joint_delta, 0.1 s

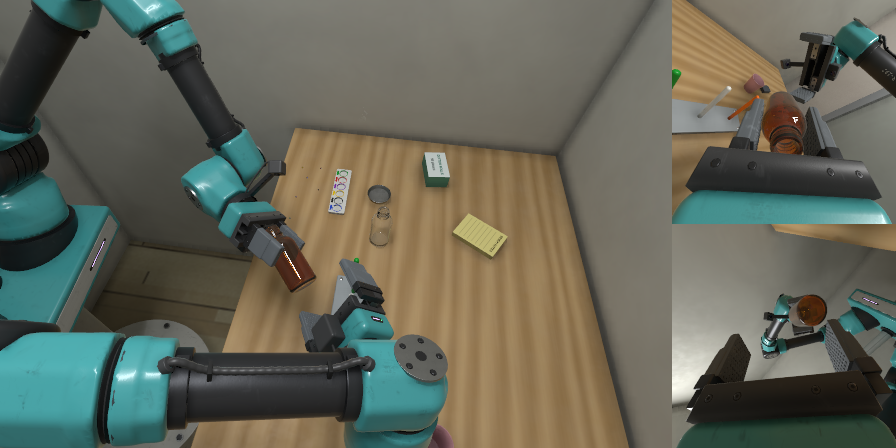R joints -2 55 51 51 99 -156, 714 -100 270, -35 90 -27, -53 -43 -73, 94. L joints -6 38 117 141 54 41, 631 -7 240, 76 -65 -5, -47 -60 65, 47. Camera 726 -351 780, -2 60 -80, 100 4 1

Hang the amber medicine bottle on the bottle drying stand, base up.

L511518498500605513490
